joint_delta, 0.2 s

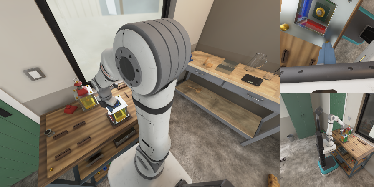R joints -11 2 130 0 47 68, 403 64 199, 1 0 -100, -84 -54 -1, 0. Torso joints 532. Base. Camera -11 104 707, 60 -39 -70, -55 -83 0

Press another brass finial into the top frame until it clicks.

R497509503500495503501 T498 B500500500
